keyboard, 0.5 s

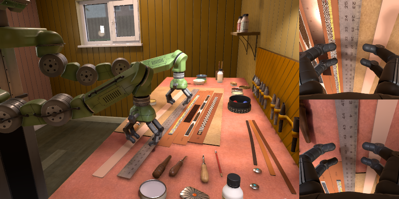R -37 388 737, 0 100 0, -92 0 39, 53, tips 18 -34 134, 18 34 134, -18 34 134, -18 -34 134. L 147 389 1170, 0 100 -1, -92 0 39, 51, tips 18 34 133, 18 -33 133, -18 -33 133, -18 34 133. Camera 433, -1 29 96, 100 4 0

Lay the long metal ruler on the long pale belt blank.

R> d2 f39 w1 L> f35
